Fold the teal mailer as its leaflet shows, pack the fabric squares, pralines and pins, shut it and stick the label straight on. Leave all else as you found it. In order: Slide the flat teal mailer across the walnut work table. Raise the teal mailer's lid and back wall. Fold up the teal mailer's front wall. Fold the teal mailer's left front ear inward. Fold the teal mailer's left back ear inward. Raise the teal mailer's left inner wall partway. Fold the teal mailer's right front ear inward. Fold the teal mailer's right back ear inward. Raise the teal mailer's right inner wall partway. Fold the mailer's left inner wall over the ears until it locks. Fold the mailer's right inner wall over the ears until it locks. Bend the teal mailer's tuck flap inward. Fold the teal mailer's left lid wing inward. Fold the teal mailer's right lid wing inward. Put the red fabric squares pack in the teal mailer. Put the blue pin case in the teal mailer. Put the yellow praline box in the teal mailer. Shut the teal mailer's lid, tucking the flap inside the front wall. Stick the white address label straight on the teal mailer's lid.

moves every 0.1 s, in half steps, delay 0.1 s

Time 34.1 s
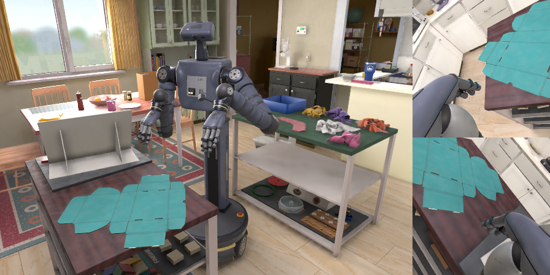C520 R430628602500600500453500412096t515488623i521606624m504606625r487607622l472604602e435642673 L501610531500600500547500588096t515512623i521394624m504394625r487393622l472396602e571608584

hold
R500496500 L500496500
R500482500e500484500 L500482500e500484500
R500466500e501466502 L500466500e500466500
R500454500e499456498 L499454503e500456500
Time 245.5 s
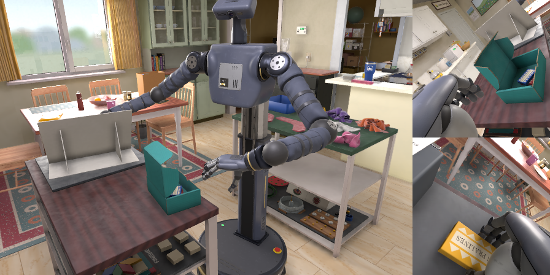C520 R349655650500600500453500588048t515514624i521577625m504577625r487577621l472574609e430586665 L507617465462591518583542463071t515496625i521410626m504410625r488409621l473409608e601589498

R500464500
R500442500
R502430496497498499500e493464529
R500418478491492497500
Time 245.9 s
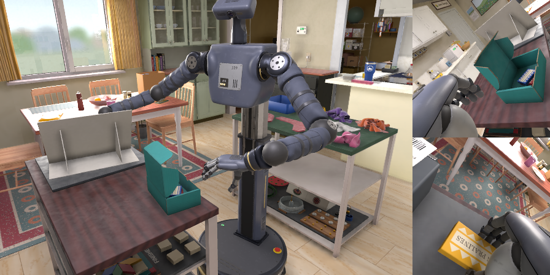C520 R349648650500600500453500588048t515514624i521577625m504577625r487577621l472573609e429583668 L507617465462591518583542463071t515496625i521410626m504410625r488409621l473409608e601589498

R498410458484486494500
R499406448480480492500
R502406446478476493500
R508410444479474494500
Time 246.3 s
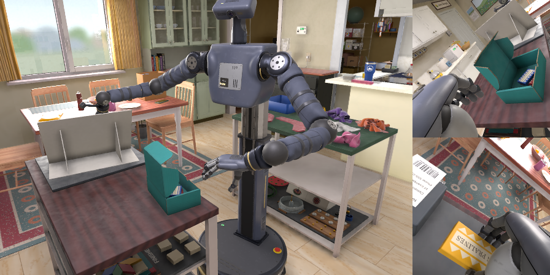C520 R349629642504599490445510583048t515514624i521577625m504577626r487577621l472573609e427575673 L507617465462591518583542463071t515496625i521410626m504410625r488409621l473409608e601589498

R514412442481472493500
R520412443481468493500e491470508
R524414443481466493500e494472509
R531418443482464495500e494480506
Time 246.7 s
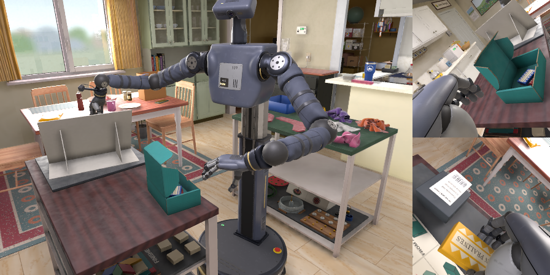C520 R352609628512597477429524566048t515514624i521577625m504577626r487576621l472573609e425568675 L507617465462591518583542463071t515496625i521410626m504410625r488409621l473409608e601589498

R536418442482462498500e495484503
R540420442484460498500
R543422442484458498500
R548430439483456499500
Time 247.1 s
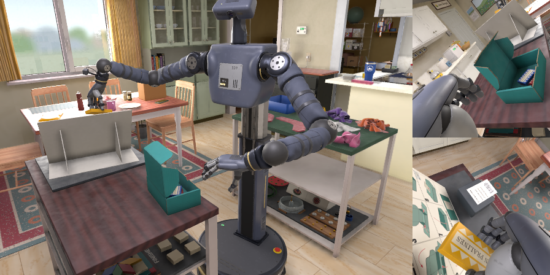C520 R360591615522593471414533540048t515514624i521577625m504577626r487575621l472573609e424564675 L507617465462591518583542463071t515496625i521410626m504410625r488409621l473409608e601589498

R555438434484454501500
R562448434487450502500
R568460436487448502500
R573474437487448502500
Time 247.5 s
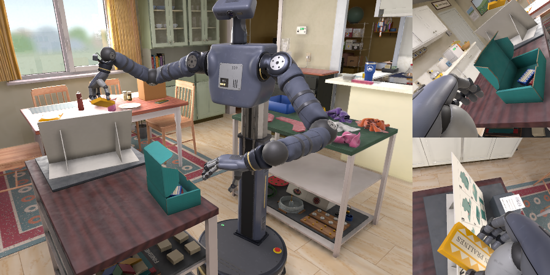C520 R373577601532590471406535503048t515514624i521577625m504577626r487575621l472573609e422562674 L507617465462591518583542463071t515496625i521410626m504410625r488409621l473409608e601589498

R581486438489448502500
R589496443491450501500
R591502446493454500500m500494498r500499500
R595510451494458502500
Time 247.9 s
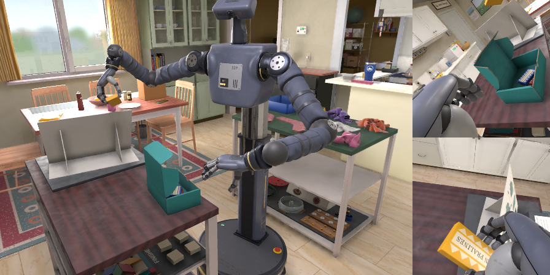C520 R391573588541588478412532464048t515514624i521577625m504577626r487575621l472573609e421565670 L507617465462591518583542463071t515496625i521410626m504410625r488409621l473409608e601589498

R597516454494460502500
R598522456496464501500
R595526458496468501500
R593532459497472502500
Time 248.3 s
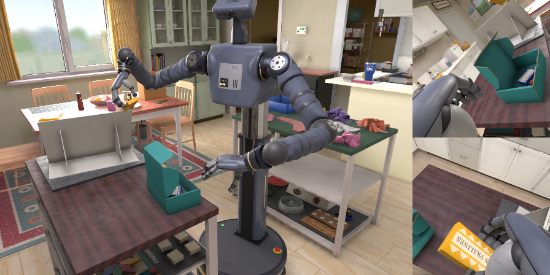C520 R413576578545589489427529438048t515514624i521577625m504577625r487575621l472573609e421570667 L507617465462591518583542463071t515496625i521410626m504410625r488409621l473409608e601589498

R592538458497474502500
R590544454498478504500
R586548452498482504500
R580550451497486507500
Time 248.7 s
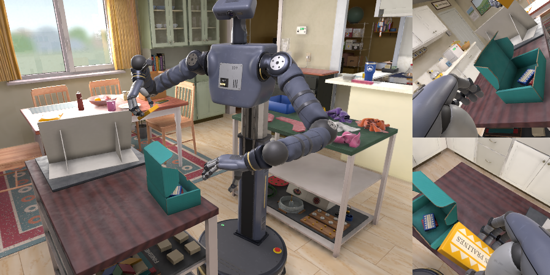C520 R433585569544590496440526424048t515514624i521577625m504577625r487575621l472573609e421577660 L507617465462591518583542463071t515496625i521410626m504410625r488409621l473409608e601589498

R576556449498488508500
R571560445498492511500
R565562442497496514500
R558566439497498517500
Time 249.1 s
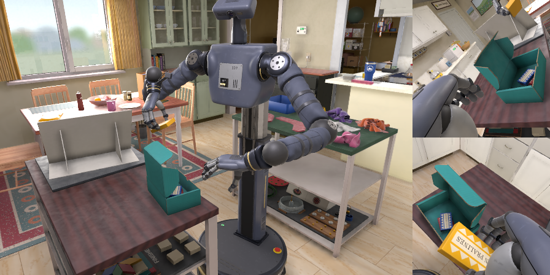C520 R450597558539592499446521418048t515514624i521577625m504577625r487575621l472573609e424587646 L507617465462591518583542463071t515496625i521410626m504410625r488409621l473409608e601589498

R551568437498500518500
R542566433496502519500
R533566434497504521500
R524562438498506523500
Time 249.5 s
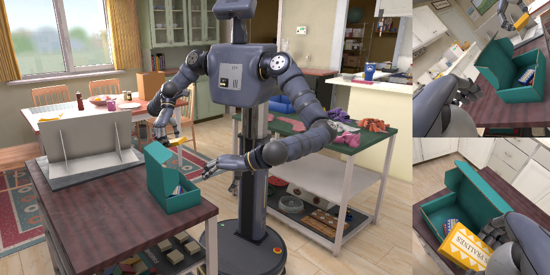C520 R461612544526597497444512418048t515514624i521577625m504577625r487575621l472573609e431598632 L507617465462591518583542463071t515496625i521410626m504410625r488409621l473409608e601589498

R515558440498506523500
R507562435497508524500
R502568431498508526500
R494570427499508527500
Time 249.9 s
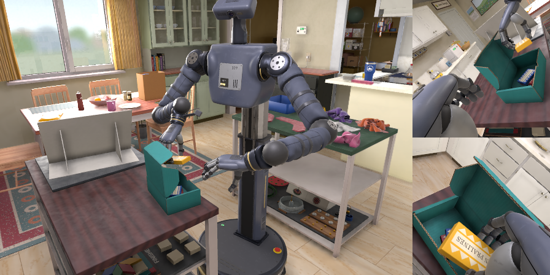C520 R465626530509599495440501420048t515514624i521577625m504577625r487575621l472573609e439604620 L507617465462591518583542463071t515496625i521410626m504410625r488409621l473409608e601589498

R488566428500508529500
R490542456499506520500
hold
hold
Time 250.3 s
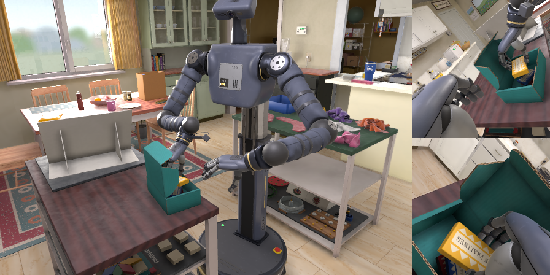C520 R463639516490599495437489423048t515514624i521577625m504577625r487575621l472573609e447607609 L507617465462591518583542463071t515496625i521410626m504410625r488409621l473409608e601589498

hold
hold
R499500498
R499510498502500496500
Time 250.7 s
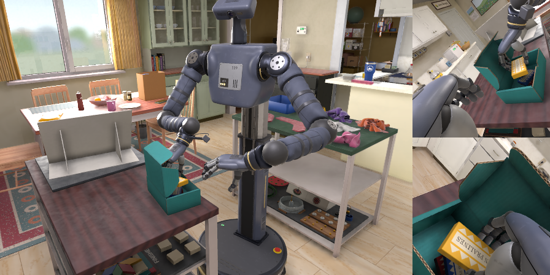C520 R463639516490599494436489424048t515514624i521577625m504577625r487575621l472573609e447607609 L507617465462591518583542463071t515496625i521410626m504410625r488409621l473409608e601589498

R499526498506500491500
R498536501507502488500
R498540501506502487500
R500534500505500489500
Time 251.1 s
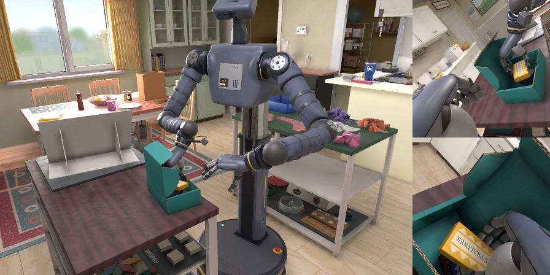C520 R463644516495600498436495424048t515514624i521577625m504577625r487575621l472573609e448608609 L507617465462591518583542463071t515496625i521410626m504410625r488409621l473409608e601589498

R500522500
R500514500e496498501
R498514501
R498514501
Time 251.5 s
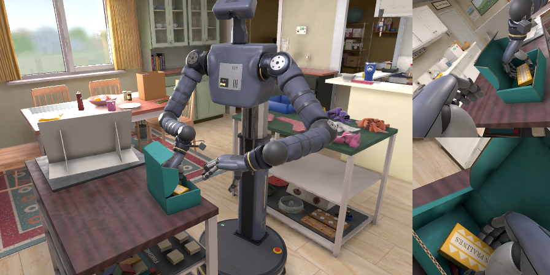C520 R463649516499600500436499424048t515514624i521577625m504576625r487576621l472573609e448608610 L507617465462591518583542463071t515496625i521410626m504410625r488409621l473409608e601589498

R499512503502500499500
hold
hold
R499500498500500500500
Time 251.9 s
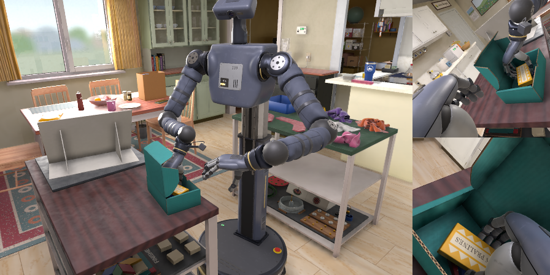C520 R463650515500600500436500424048t515513624i521576625m504576625r487576621l472573609e448608610 L507617465462591518583542463071t515496625i521410626m504410625r488409621l473409608e601589498

hold
hold
hold
hold
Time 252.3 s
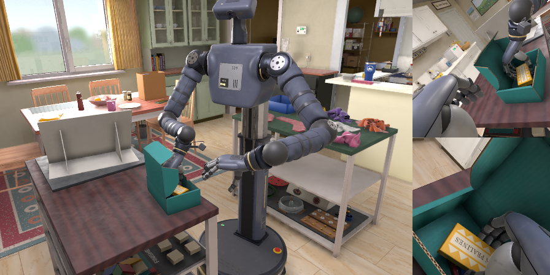C520 R463650515500600500436500424048t515513624i521576625m504576625r487576621l472573609e448608609 L507617465462591518583542463071t515496625i521410626m504410625r488409621l473409608e601589498

R500500500
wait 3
Rt501512499i499494500m501496499 L460488520503506501500
R500498500t500505500i500498500m500498500r500499500 L419474537508512502500
R499486503498500504500t500499500i500501500m500501500r500501500l500501500 L403470546509516503500
R500472507496500508500t500498500i500502500m500502500r500502500l500502500 L405470545508516502500
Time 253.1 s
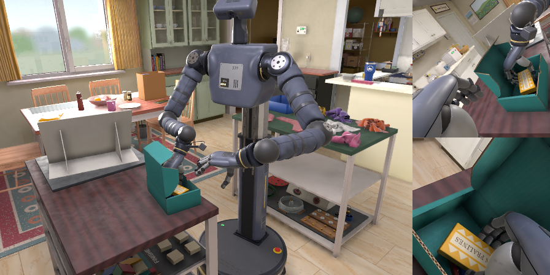C520 R463650515500600500436500424049t515513624i520577626m504576625r487576621l472573609e448608609 L499615469462590522581544461071t515496625i521411626m504410625r488409621l473409608e594590497

R503460508493500512500t500497500i500503500m500503500r500504500l500504500 L407468545508516502500
R507450507492498513500t500496500i500504500m500504500r500505500l500505500 L409470544508514504500
R513434527485484510500t500495500i500508500m500508500r500509500l501512500 L415480542508512504500
R518420553478470507500m500507500e452484566 L422490542507512503500
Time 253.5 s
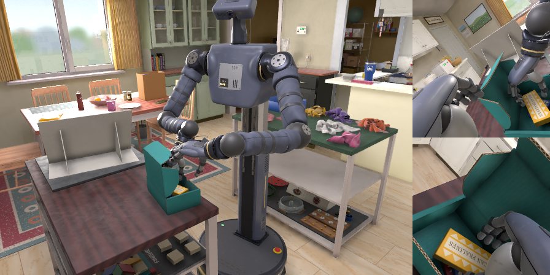C520 R463641516492600495436491423055t515510624i521580625m504579625r487580621l472576610e447607610 L478608479463587532575548454071t515496625i521411626m504410625r488409621l473409608e575590494

R519414564474464505500t500498500m500505500e444476578 L432508546504512499500
R518412563476464504500l500502500e446468577 L444520545503512501500
R510414551479464504500l499503500e446458570 L468516528
R497416538481466503500t500501500e442446565 L493506507500502500500
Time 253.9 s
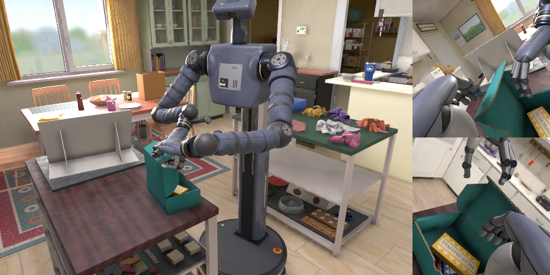C520 R467623528491596475457473414065t515506624i521586625m504586625r487587621l473587609e436603625 L463609489466585539570551449071t515496625i521411626m504410625r488409621l473409608e559590496

R478426524482468502500e441436563 L503502498
R461440514484470501500e444426564
R444458506487472499500
R431474498488472496500
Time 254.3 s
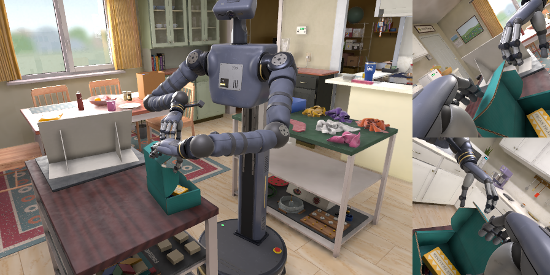C520 R463606533496592460480460410065t515507624i521586625m504586625r487587621l472588610e423589640 L462610490467585540569551449071t515496625i521411626m504410625r488409621l473409608e558590497

R421496493488468496500
R414512490489468495500
R427522491491474494500
R446526495491480494500
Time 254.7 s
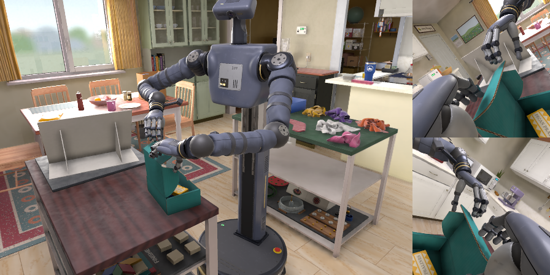C520 R447605532509588454501454411065t515507624i521586625m504586625r487587621l472588610e416571652 L462610490467585540569551449071t515496625i521411626m504410625r488409621l473409608e558590497

R460528498492484496500
R473516499
hold
hold
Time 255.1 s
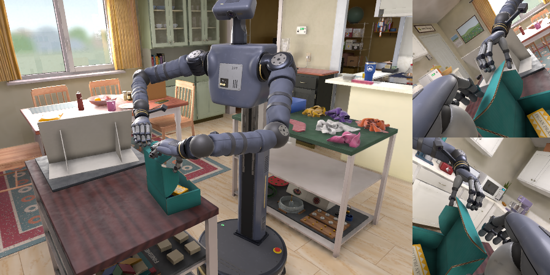C520 R438610531517585451509449414065t515507624i521586625m504586625r487587621l472588610e411560651 L462610490467586540569551449071t515496625i521411626m504410625r488409621l473409608e558590497

hold
hold
hold
hold
R504500499
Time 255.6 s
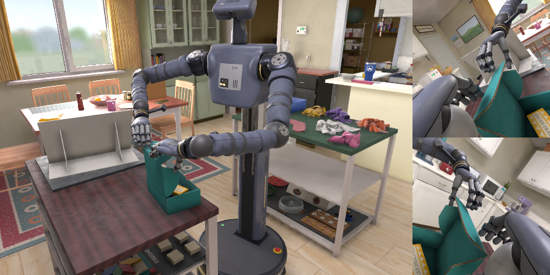C520 R438610531517586451509449414065t515507624i521586625m504586625r487587621l472588610e411560650 L462610490467585540569551449071t515496625i521411626m504410625r488409621l473409608e558590497

hold
hold
hold
R504502492t500497500i500503500m500504500r500504500l500504499 L496502505
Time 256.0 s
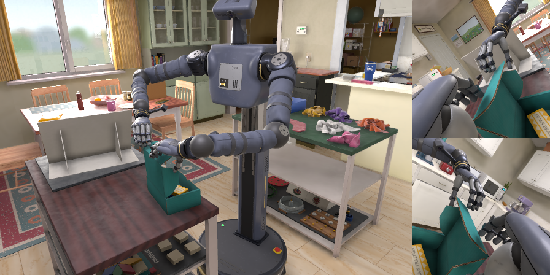C520 R439610531517586451509449414065t515507624i521586625m504586625r487587621l472588610e412560650 L462610490467585540569551449071t515496625i521411626m504410625r488409621l473409608e558590497

R509504484 L493504512
R512506482m500503500 L493506514
R509504482 L493506514
R511506483498500501500 L494508513
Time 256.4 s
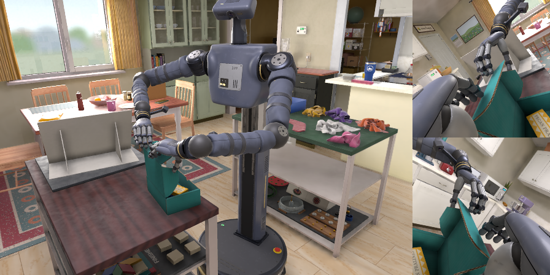C520 R441611528517586451509449414071t515504624i521589626m504590625r487590621l472592608e412564648 L461611492467586540569551449071t515496625i521411626m504410625r488409621l473409608e558591497

R512508485 L496510512
R508514490 L497514507
R508518497499500503500 L502516503499500503500
R519516507495500511500 L516516509495500511500e531514506
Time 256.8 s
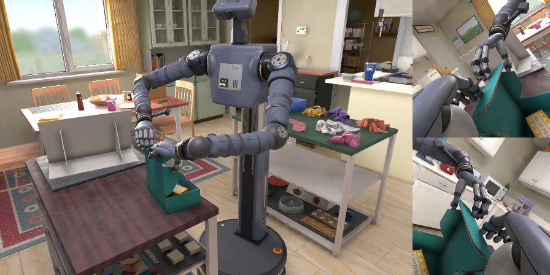C520 R442613525517585451510449415072t515503624i521590625m504590625r487591621l472592608e413568646 L460613494466585540569551449071t515497625i521410625m504410625r488409621l473409608e558592499

R530514516491500518500i501500500 L528514517489500517500
R535516520490500521500 L535514520487500521500i500501500
R535516520488500522500 L537516519486500522500
R534518518488500522500m501499500 L534520518487500521500
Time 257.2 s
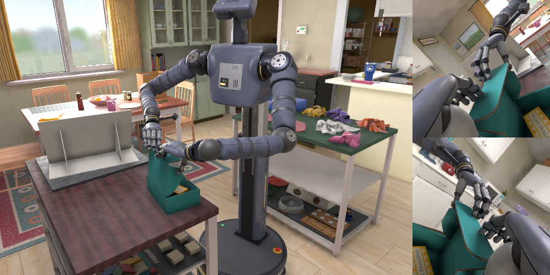C520 R448615529506583444517444419073t515503624i521590625m504591625r487591621l472592608e419578650 L465615497455583533562556445072t515497625i521410625m504409625r488409621l473409608e566597501

R533522517488500522500 L531520518488500522500
R533524517488500522500i500499500m501498500 L531524518488500522500t500497500i500502500r500505500l500504501
R533526517488500522500m501498501 L531526518487500521500t501493500i500504500m500502500
R530528516488500522500m501497501 L530528516486500522500
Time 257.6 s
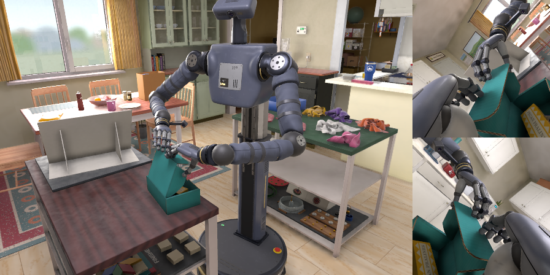C520 R455619532492577436526440425073t515503624i521590625m504591625r487591621l472592608e429590657 L472619501441576526552560439071t515496624i521410625m504409625r488412621l473412609e577603507

R527530515488500522500 L527530515486500522500t501496500i500502500
R526534514490500524500 L526532514487500521500t500501500m500501500
R525534512490500524500m500497500 L525534512487500521500t499500500i500503500m500503500r500503500l499499499
R523536513488500522500 L522534512487500521500t500499500l499500499
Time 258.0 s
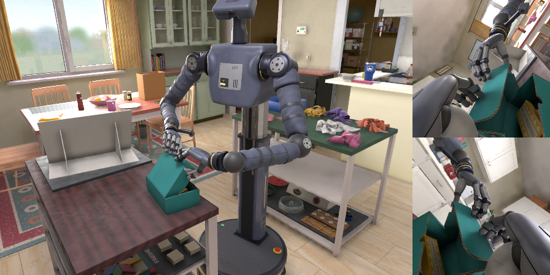C520 R460625535480568429536438430073t515503624i521590625m505591626r487591621l472592608e443600663 L477625504429568519542562433067t515492624i521411625m504410625r488414621l474416611e586608515

R521534513490500521500m500497500 L519532511487500521500t500499500r500503500l499499498
R512522507494500513500 L512522507492500513500i500501500l499498498
hold
Rm500497499 Li500501500m500502500r500501500l499499499
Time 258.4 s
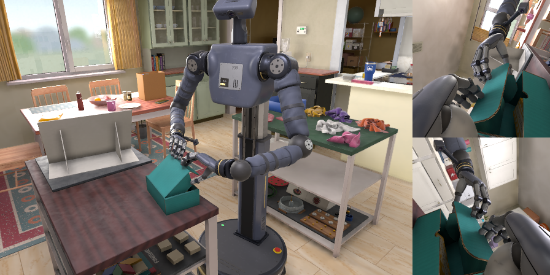C520 R463630537472560425544439434072t515503624i521590625m504590626r487591621l472592608e456606667 L481630506421560514534561429065t515492624i521413625m504412625r488417622l473417610e589612522

hold
hold
Rt500501500
R501496509t500495500i500506500m500504500r500505500l500505498
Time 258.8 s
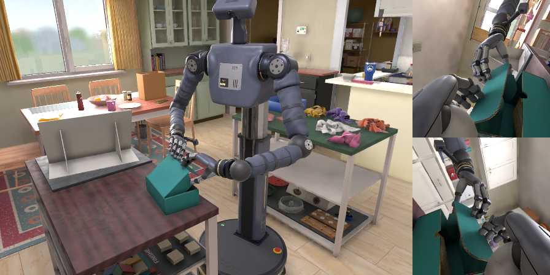C520 R463630537472560425544439434072t515503624i521590625m504589625r487591621l472592608e456606667 L480630506421560514534561429065t515492624i521413625m503412625r488418622l472416609e589612522

R502488525498502504500t500494500m500505500
R505484526502508499500t500495500m500506500
R511486512512516485500t500499500
R513486498518522476500
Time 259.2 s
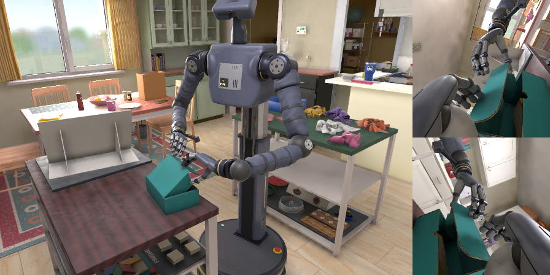C520 R464627541470562428540439431082t515498624i521595625m504594625r487595621l472597606e459605671 L480630506422560514534561429064t515492624i521413625m503412625r488418622l472416609e589612522

R513488494519524475500
R512490492520524477500
R512488492520524477500
R511488488519526478500
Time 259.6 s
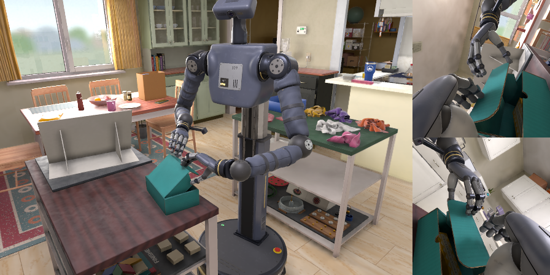C520 R466625541471577444515446418082t515498624i521595625m504595625r487595621l472597606e462609667 L480630506422560514534561429065t515492624i521413625m503412625r488418622l472416609e589612522

R509490484518526481500
R507490478518526481500
R505490472517528482500
R503492464517532482500
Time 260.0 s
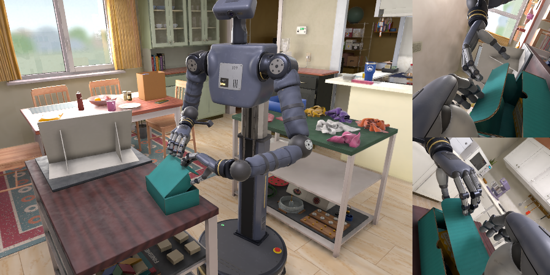C520 R468623537475588460490457410082t515498624i521595625m504595625r487595621l472597606e472616656 L480630506422560514534561429065t515492624i521413625m503412625r488418622l472416609e589612522

R500494457515538480500e548526396
R500496450514544481500e526514391
R500498447508548483500e517504392
R502498446502550484500e512498403
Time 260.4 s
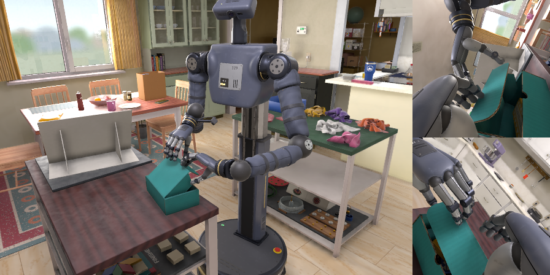C520 R469623528479595477457470415082t515498624i521595625m504595625r487595621l472597606e482622634 L480630506422560514534561429065t515492624i521413625m503412625r488418622l472416609e589612522

R503500447498548487500e503492411
R501502458496536491500e494490437
R496508479498518497500e484492472
R491510494e478496496
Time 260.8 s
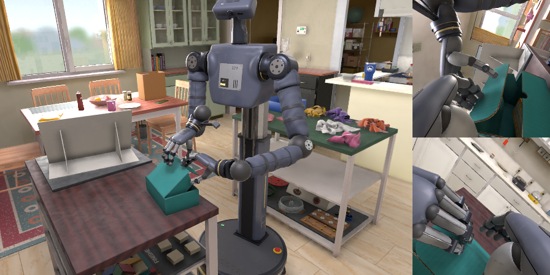C520 R469623518481597482431474432082t515498624i521595625m504595625r487595621l472597606e483621615 L481630506422560514534561429065t515492624i521413625m503412625r488418622l472416609e589612522

R490512499e475498502
R494510499e479498502
hold
hold
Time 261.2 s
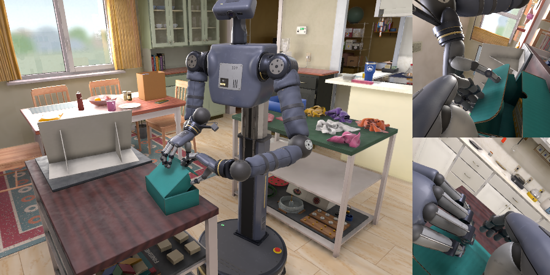C520 R468625518481597482430474433082t515498624i521595625m504595625r487595621l472597606e478620614 L480630506422560514534561429064t515492624i521413625m503412625r488418622l472416609e589612522

hold
R498500501
Rt501500500
hold
R497500499
